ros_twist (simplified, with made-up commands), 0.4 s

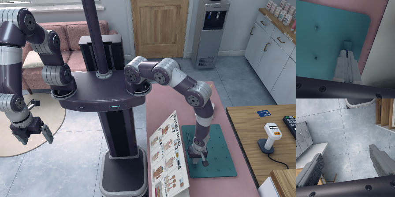R 343 -230 409, 0 0 -100, 0 100 0, 94. L 279 480 40, 0 -1 -100, -1 -100 1, 1. Base. Camera 834 220 1105, -71 1 -70, 4 100 -3

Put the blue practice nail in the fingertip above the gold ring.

right_twist: {linear: {x: 0.000, y: 0.000, z: 0.000}, angular: {x: 0.00, y: 0.00, z: 0.00}}
right_gripper: {position: 0.094}
left_twist: {linear: {x: -0.003, y: 0.003, z: 0.044}, angular: {x: 0.00, y: 0.00, z: 0.00}}
left_gripper: {position: 0.000}
cmd_vel: {linear: {x: 0.000, y: 0.000}, angular: {z: 0.000}}
